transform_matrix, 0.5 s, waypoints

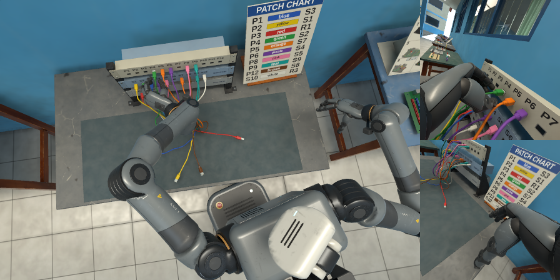R 309 -419 223, -7 29 -95, 98 18 -2, 96, tips 17 -13 122, 29 106 123, 6 107 125, -18 107 121. L 714 167 286, 89 -23 -40, -35 -90 -25, 19, tips 16 -29 124, 25 -64 125, 6 -65 124, -13 -40 67. Base. Camera 231 141 1196, 20 -8 -98, -40 -92 0
right matrix: -0.166 0.983 -0.072 0.309 0.939 0.180 0.294 -0.419 0.302 -0.018 -0.953 0.223; gripper: 0.096; thumb: 0.017 -0.013 0.122; index: 0.029 0.106 0.123; middle: 0.006 0.107 0.125; ring: -0.018 0.107 0.121
left matrix: 0.297 -0.351 0.888 0.714 -0.365 -0.901 -0.235 0.167 0.882 -0.254 -0.396 0.286; gripper: 0.019; thumb: 0.016 -0.029 0.124; index: 0.025 -0.064 0.125; middle: 0.006 -0.065 0.124; ring: -0.013 -0.040 0.067
base: 0.000 0.000 0.000

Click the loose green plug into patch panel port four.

right matrix: -0.167 0.983 -0.072 0.310 0.939 0.180 0.294 -0.419 0.302 -0.018 -0.953 0.223; index: 0.029 0.106 0.124
left matrix: 0.293 -0.350 0.890 0.713 -0.366 -0.901 -0.233 0.167 0.883 -0.258 -0.392 0.287; gripper: 0.002; thumb: 0.017 -0.038 0.124; index: 0.024 -0.053 0.124; middle: 0.006 -0.057 0.124; ring: -0.013 -0.040 0.066
